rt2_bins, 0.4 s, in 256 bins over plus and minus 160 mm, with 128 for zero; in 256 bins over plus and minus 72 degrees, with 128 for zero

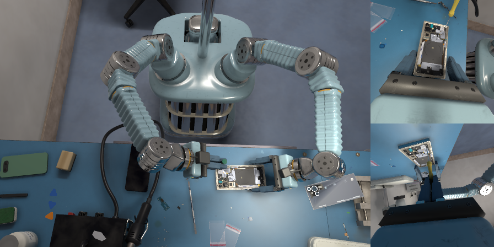R 581 36 103, -4 84 -55, -100 -4 1, 8. L 601 156 23, 4 -74 -67, -100 -6 0, 77. Camera 754 -78 930, -34 0 -94, -3 100 1

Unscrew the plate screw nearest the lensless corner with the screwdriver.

0 126 129 128 127 127 73 255 128 128 128 128 128 128 72
